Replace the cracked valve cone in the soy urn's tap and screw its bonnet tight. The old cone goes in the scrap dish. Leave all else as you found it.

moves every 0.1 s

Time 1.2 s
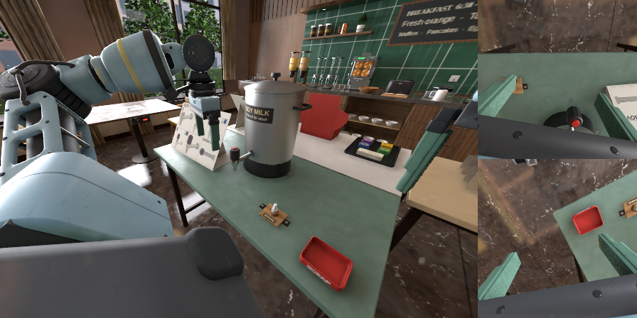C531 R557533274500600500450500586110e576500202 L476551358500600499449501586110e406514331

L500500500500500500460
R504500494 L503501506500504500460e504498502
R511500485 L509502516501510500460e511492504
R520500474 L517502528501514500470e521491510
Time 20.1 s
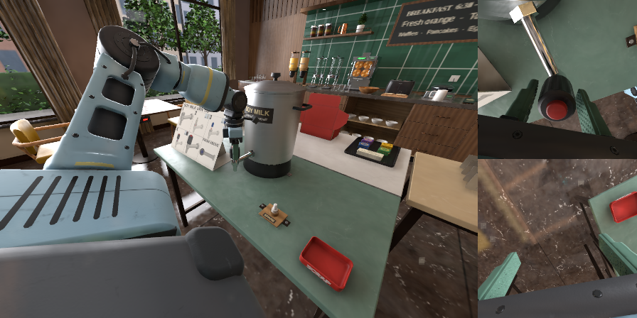C531 R581533242500600500450500586110e590506170 L495582392500600500506500400053e443501341

L500501500500550501500
L500500501500551501500e490513506
L499500500500552501500
L500500500500552500500
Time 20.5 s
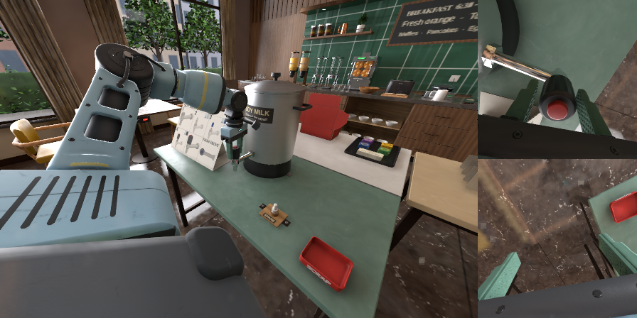C531 R581533242500600500450500586110e590506170 L495582392500600500434500425053e438507344

L500501500499551500500e493511504
L500501500499551501500
L500500500500552501500
L499500500500552501500
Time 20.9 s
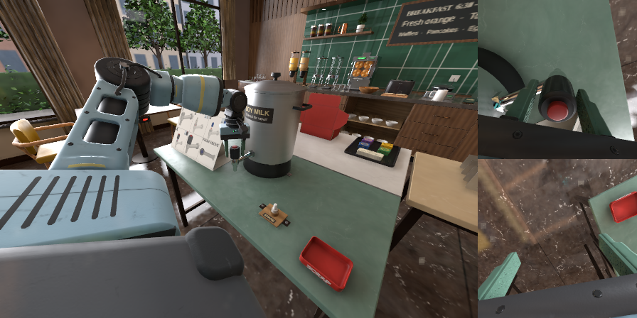C531 R581533242500600500450500586110e590506170 L495582392500600500400500494053e435513346

L500500500500552500500
L500501500500551500500
L500501500500551501500
L500500500500551501500
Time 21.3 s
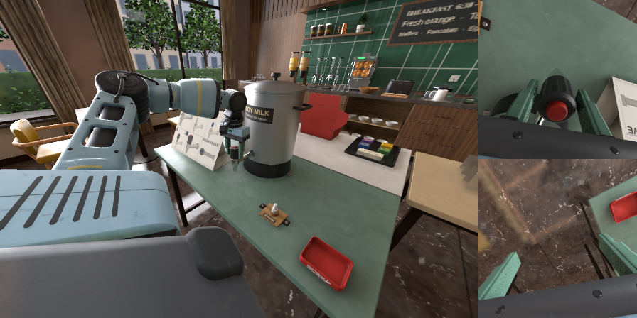C531 R581533242500600500450500586110e591506170 L495583392500600500426500567053e432518347

L500500500500551501500
L500500500500552501500
L500500500500552501500
L500500500499552500500
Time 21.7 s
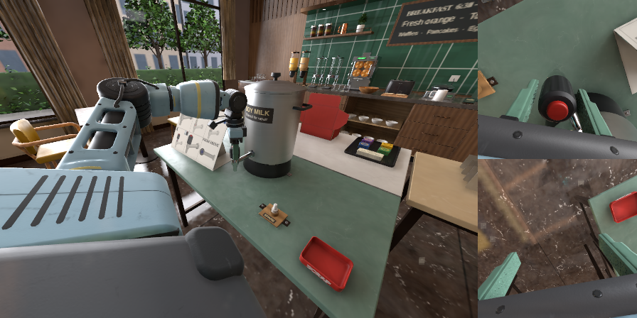C531 R581533242500600500450500586110e591506170 L495582392500600500495500600053e431521349

L500500500499551500500
L500501500500551501500
L500501500500551501500
L500500500500552500500
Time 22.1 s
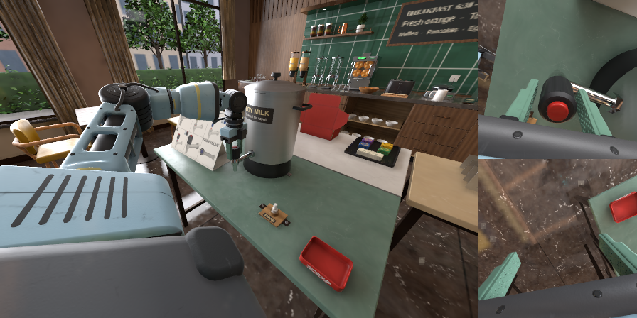C531 R581533242500600500450500586110e590506170 L495583392500600500567500574053e431524349

L500500500500552500500
L500500500500552500500
L500500500500551501500
L500500500500548501500
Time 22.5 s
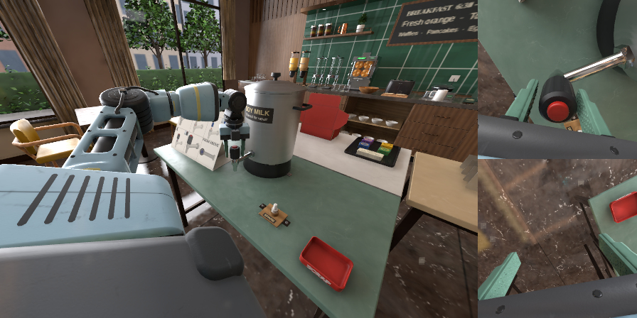C531 R581533242500600500450500586110e591506170 L495583392500600500600500504053e431526350

L500500500500531500500
L500500500500511500478
L500500500500502500500
L500500500500497500500
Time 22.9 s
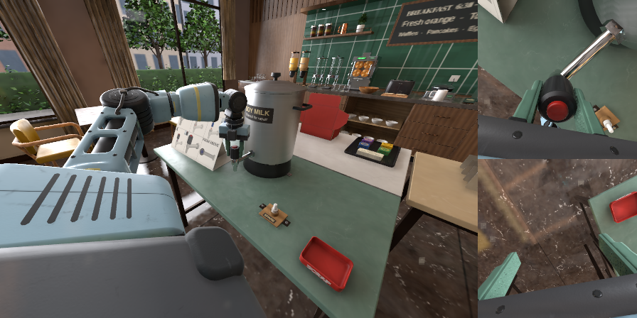C531 R581533242500600500450500586110e591506170 L495583392500600500597500476041e431526350

L500500500500479500500
L500499500500459499500
L500499500500451499500
L500499500500450500500
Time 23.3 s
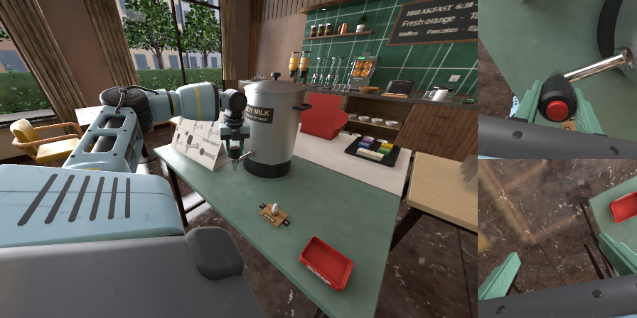C531 R581533242500600500450500586110e590506170 L495583392500600500597500526040e431525349

L500499500501449499500e501492498
L500499500501449499500
L500499500501449499500
L500499500501449499500
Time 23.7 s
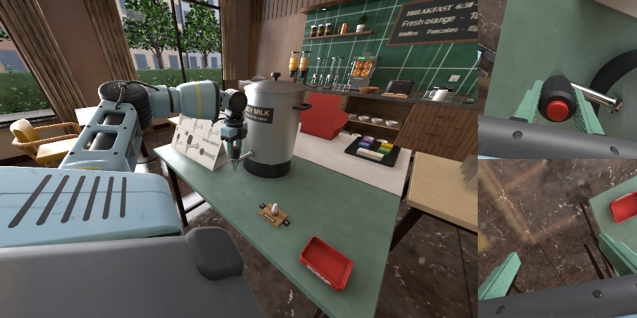C531 R581533242500600500450500586110e590506170 L495582392500600499550501586040e431522349

L500499500501449499500
L500498500501450499500
L500498500501449499500
L500498500501450499500
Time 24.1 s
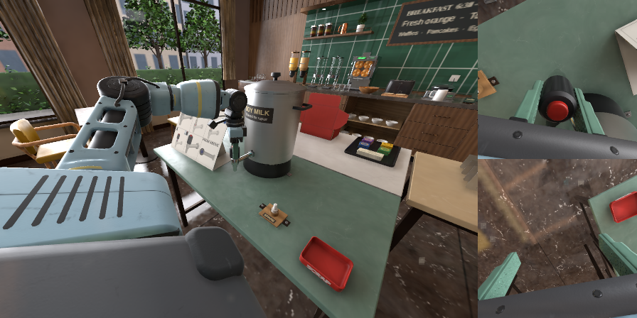C531 R581533242500600500450500586110e590506170 L495582392500600499485501599040e432520348

L500498500502449499500
L500498500502449500500
L500498500502449500500e503488496
L500498500502450500500
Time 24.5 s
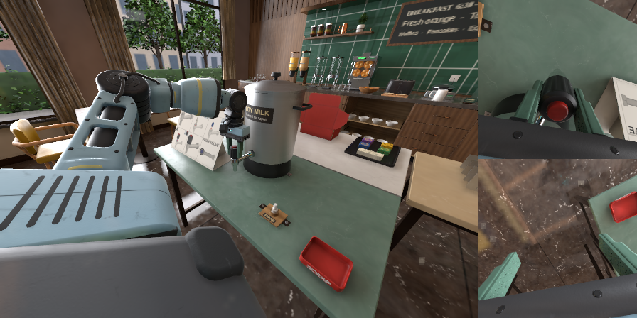C531 R581533242500600500450500586110e590506170 L495582392500600499414501552040e433517347

L500498500501450500500
L500497500501450500500
L500497500501449500500e506486495
L500497500501449500500
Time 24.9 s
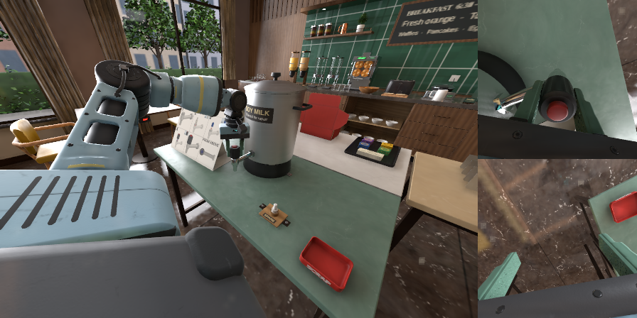C531 R581533242500600500450500586110e590506170 L495582392500600499401500488040e435512346

L500497500501449500500
L500497500501449500500
L500497500501449500500e510484493
L500497500501450500500
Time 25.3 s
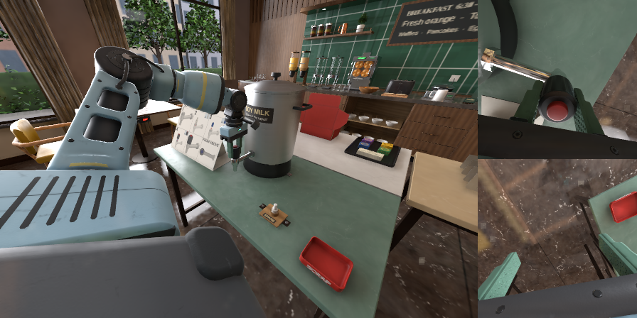C531 R581533242500600500450500586110e591506170 L495582392501600499446499416040e439507343

L500497500501449500500
L500499500501453500500
L499500500500471500500
hold
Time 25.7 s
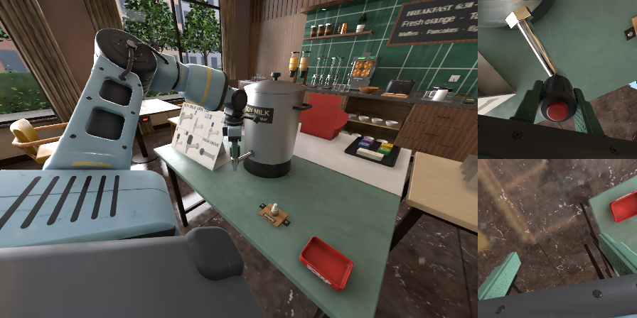C531 R581533242500600500450500586110e590506170 L495581392500600500506500400040e442501341

L500500500
L500500500500500500500
hold
L500499500500501500500
L500489500500508501500
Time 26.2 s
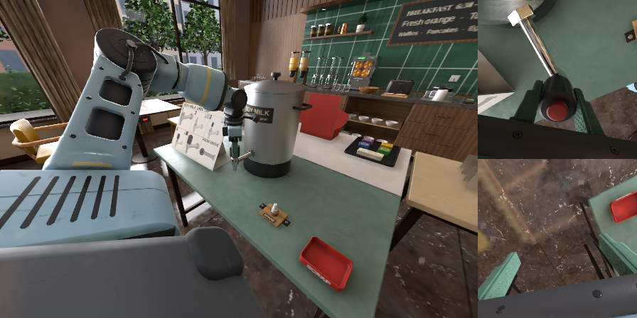C531 R581533242500600500450500586110e590506170 L495581392500600500507500400040e442501341

L499478500500516501500
L495471501500519500500
L489470502500519500500e489495495
L473478506500519500500e480500496
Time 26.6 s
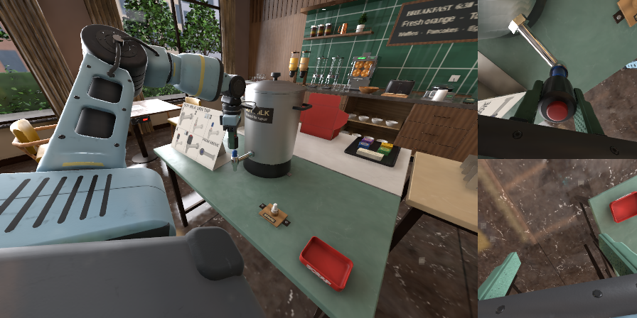C531 R581533242500600500450500586110e590506170 L492570393500600500481501402040e438500339

L459490510499519501500e470508497
L452505512499518501500e467515499
L453515512500518501500e468518499
L461529509500519501500e473521501
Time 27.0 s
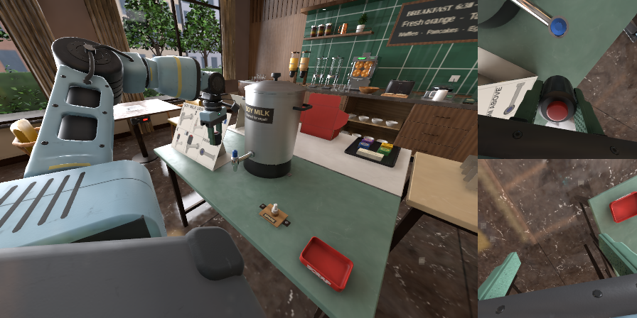C531 R581533242500600500450500586110e591506170 L476569397500600500457500410040e424506338

L470540507500519501500e479523503
L480547505500519501500e486524506
L488550504500519500500e492524508
L494550502500519500500
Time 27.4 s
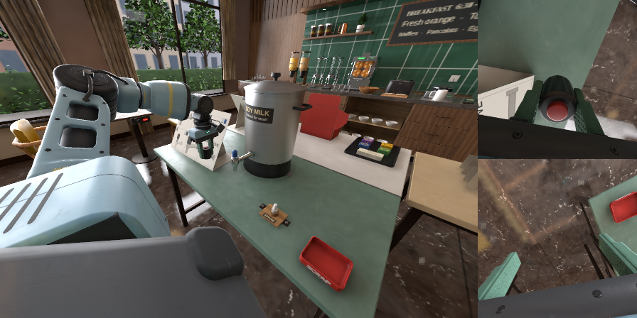C531 R581533242500600500450500586110e591506170 L464590400500600500430500429040e418516341

L498548501500519500500
L500543500500519500500
L500537500500519500500
L500530500500519500500
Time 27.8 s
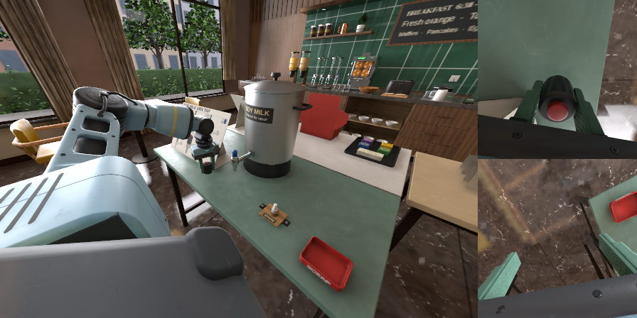C531 R581533242500600500450500586110e590506170 L463609400500600500412500453040e417527344

L500524500500519500500
L500518500501519501500
L500513500501517501500
L500506500500510500500
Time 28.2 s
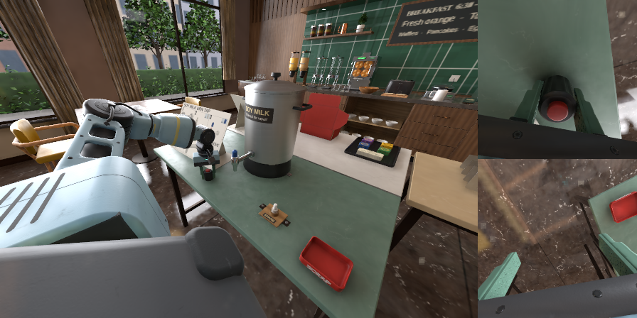C531 R581533242500600500450500586110e590506170 L463618400500600500402500479040e417533346

hold
hold
L499502500500500500520
hold
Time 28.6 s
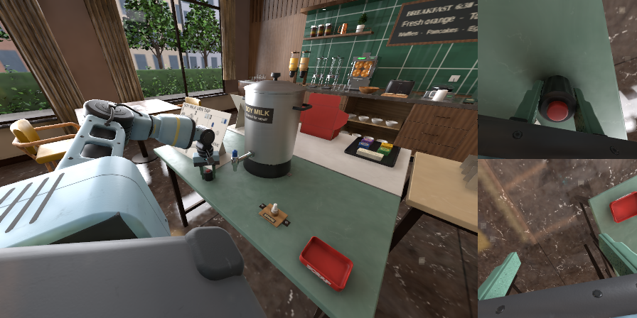C531 R581533242500600500450500586110e590506170 L463618400500600500402500483041e417533346

hold
hold
L500497499500501500486
L500488499500506500500
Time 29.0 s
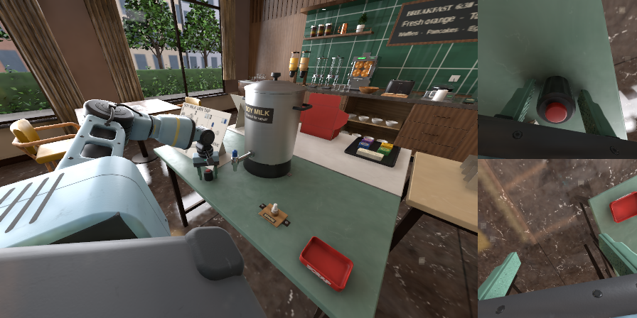C531 R581533242500600500450500586110e590506170 L463618400500600500401500483060e417533346

L500477500500511500500
L500463500500513500500
L500453500500514501500
L501448500500514501500
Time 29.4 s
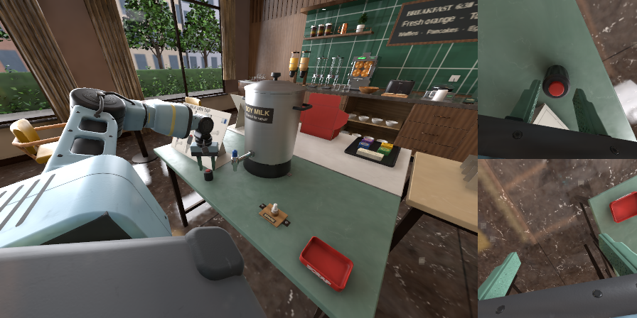C531 R581533242500600500450500586110e590506170 L463606400500600501400500499046e416525343

L502448499499514500500
L505449498499514500500
L511451497500514500500e505485497
L522457495500514500500e512485500
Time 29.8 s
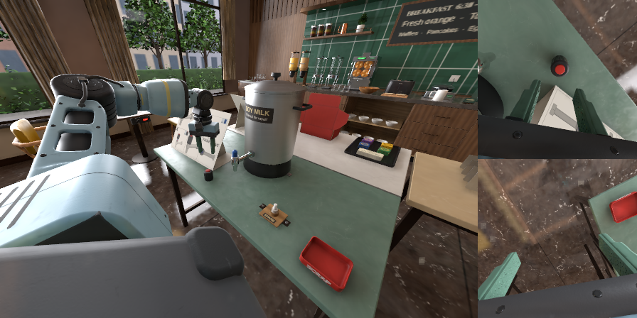C531 R581533242500600500450500586110e591506170 L465583399500600500402500521046e416518340

L532465492499514500500
L542479490499514500500
L548491489500514500500
L546502489500514500500
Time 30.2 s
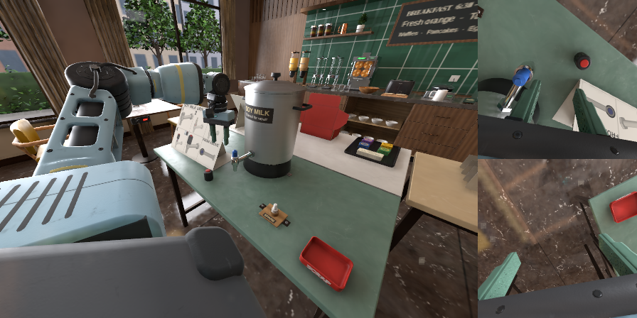C531 R581533242500600500450500586110e591506170 L483570395500600500410500544046e426513343

L540511490500514500500
L525520494500514500500
L511526498500514499500
L503523500500514499500
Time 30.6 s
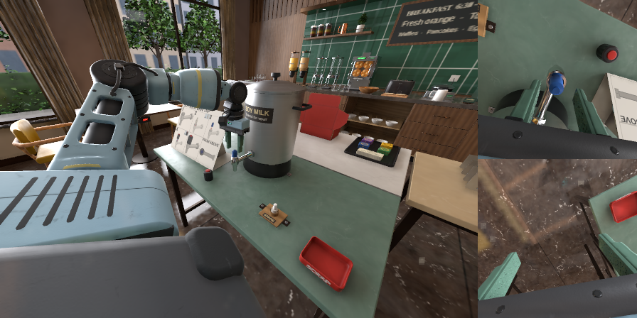C531 R581533242500600500450500586110e590506170 L494577392499600500422500563046e434513346

L500516500500513499500
L500508500500508500500
L500503500
hold
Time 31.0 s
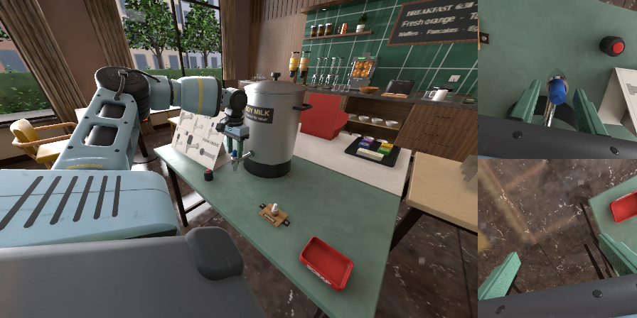C531 R581533242500600500450500586110e590506170 L495582392500600500431500572046e434516347

hold
L500500500500500500461
L500500500
hold
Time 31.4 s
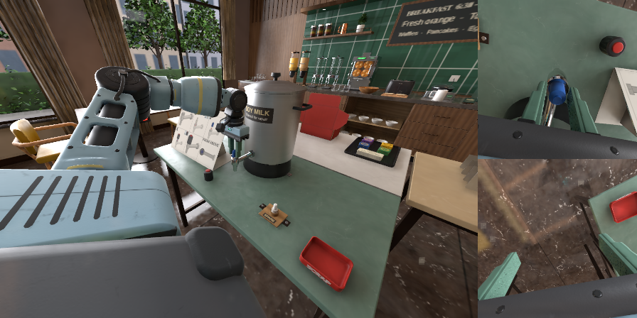C531 R581533242500600500450500586110e590506170 L495582392500600500431500572022e434516347

hold
hold
hold
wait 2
L500490500
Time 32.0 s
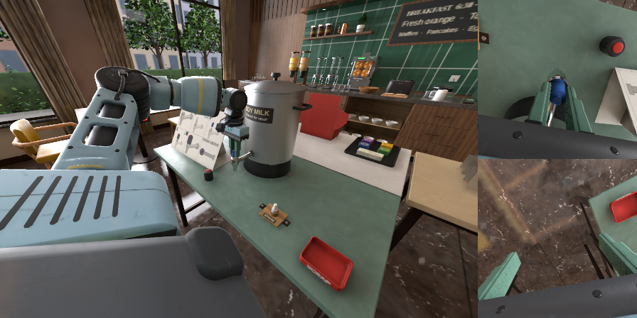C531 R581533242500600500450500586110e590506170 L495582392500600500431500572020e434516347

L500480499
L499474495e497489494
L497475489e492489492
L493483475e481494491
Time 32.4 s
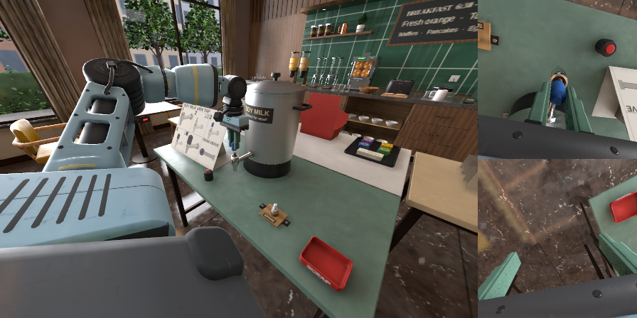C531 R581533242500600500450500586110e590506170 L494571389500600500431500572020e432512345

L490494462500500500500e471501490
L489505457e469507491
L489515459e473511493
L492528469e482513497
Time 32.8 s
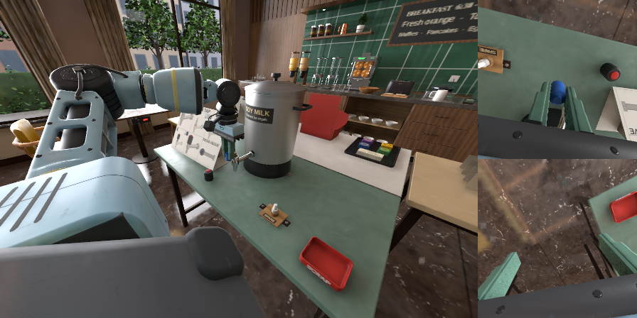C531 R581533242500600500450500586110e591506170 L489574371500600501431500572020e420514341

L495539480
L498546491
L499547497
L499547499
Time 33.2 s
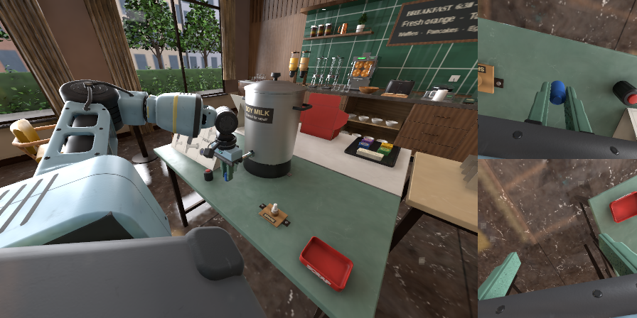C531 R581533242500600500450500586110e590506170 L488594367500600500431500572020e417522343

L500543500
L500538501
L500533501
L500528500
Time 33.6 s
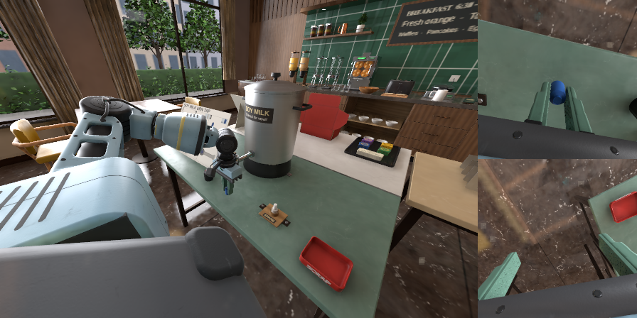C531 R581533242500600500450500586110e590506170 L488609367500600500431500572020e418530346

L500522500
L500515500
L500510500
L501505500
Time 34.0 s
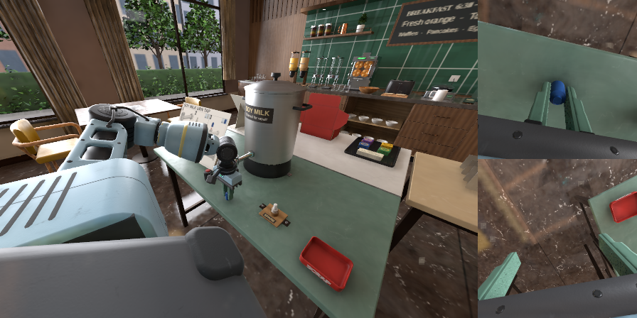C531 R581533242500600500450500586110e591506170 L488616367500600500431500572020e419535347

hold
L500503500
L500503500
L500500500
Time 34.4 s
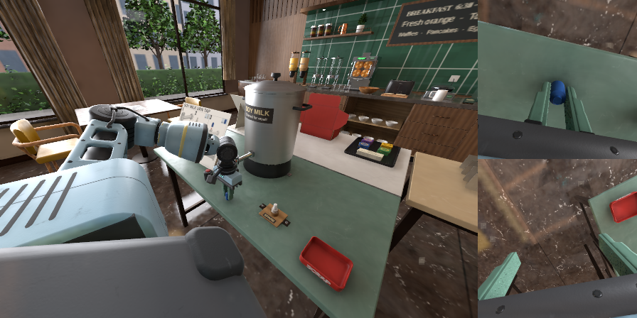C531 R581533242500600500450500586110e591506170 L488616367500600500431500572020e419535347

hold
hold
hold
L500500500500500500520
hold
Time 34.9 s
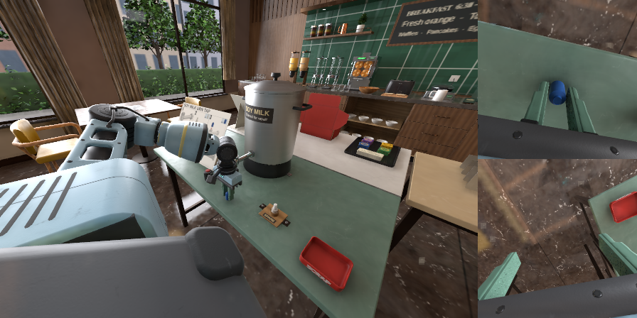C531 R581533242500600500450500586110e591506170 L488616367500600500431500572032e418535347

hold
hold
hold
L500493500
L501484500
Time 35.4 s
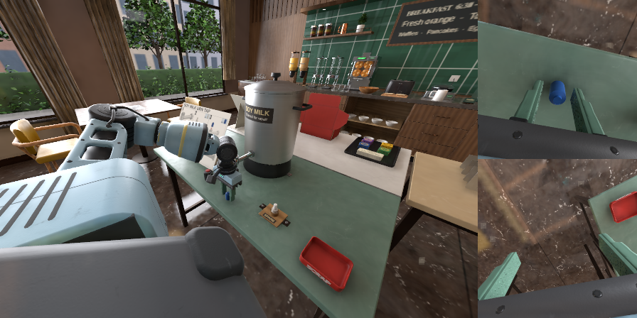C531 R581533242500600500450500586110e591506170 L488615367500600500431500572040e418534347

L501471500
L500460500
L500453500
L500452500
